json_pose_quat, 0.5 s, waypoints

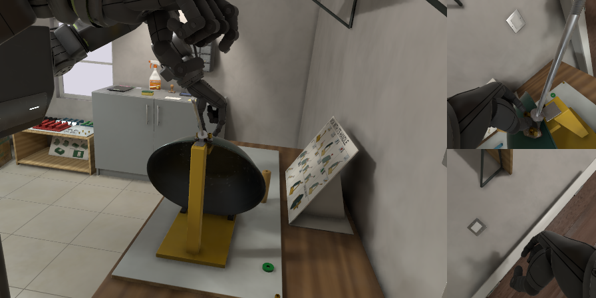R 601 -282 508, 64 0 -77, 77 0 64, 10, tips 14 23 90, 14 56 92, 5 36 62, -9 34 55, -18 33 50. L 534 100 319, 0 0 -100, -100 -7 0, 5, tips 13 -27 105, 13 -52 105, 5 -37 62, -9 -34 55, -18 -33 50. Base. Camera 661 -631 538, -12 94 -33, 99 15 8
{"right": {"position": [0.601, -0.282, 0.508], "rotation": [0.240, 0.666, 0.664, 0.240], "gripper": 0.010, "thumb": [0.014, 0.023, 0.090], "index": [0.014, 0.056, 0.092], "middle": [0.005, 0.036, 0.062], "ring": [-0.009, 0.034, 0.055], "little": [-0.018, 0.033, 0.050]}, "left": {"position": [0.534, 0.100, 0.319], "rotation": [0.000, -0.731, 0.682, 0.001], "gripper": 0.005, "thumb": [0.013, -0.027, 0.105], "index": [0.013, -0.052, 0.105], "middle": [0.005, -0.037, 0.062], "ring": [-0.009, -0.034, 0.055], "little": [-0.018, -0.033, 0.050]}, "base": [0.000, 0.000, 0.000]}

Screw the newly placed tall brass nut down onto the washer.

{"right": {"middle": [0.005, 0.036, 0.061], "little": [-0.018, 0.033, 0.049]}, "left": {"position": [0.534, 0.099, 0.317], "rotation": [0.000, -0.685, 0.729, 0.002], "gripper": 0.000, "thumb": [0.013, -0.035, 0.103], "index": [0.014, -0.044, 0.104], "middle": [0.005, -0.037, 0.059], "ring": [-0.009, -0.034, 0.053], "little": [-0.018, -0.033, 0.049]}}
